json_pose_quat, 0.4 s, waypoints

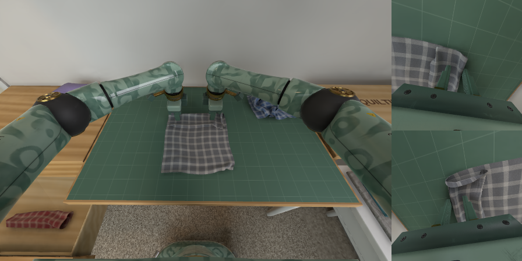R 631 -71 825, 15 1 -99, -99 1 -15, 28. L 629 79 824, 14 0 -99, 99 0 14, 28. Base. Head 0 52. Camera 178 0 1282, 62 0 -78, 0 -100 0
{"right": {"position": [0.631, -0.071, 0.825], "rotation": [0.054, -0.703, 0.708, -0.049], "gripper": 0.028}, "left": {"position": [0.629, 0.079, 0.824], "rotation": [0.050, 0.706, 0.705, 0.050], "gripper": 0.028}, "base": [0.000, 0.000, 0.000], "head": [0.002, 0.901]}

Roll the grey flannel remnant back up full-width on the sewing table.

{"right": {"position": [0.623, -0.072, 0.860], "rotation": [0.036, -0.705, 0.707, -0.031], "gripper": 0.034}, "left": {"position": [0.621, 0.081, 0.859], "rotation": [0.033, 0.706, 0.706, 0.033], "gripper": 0.034}, "head": [0.002, 0.902]}
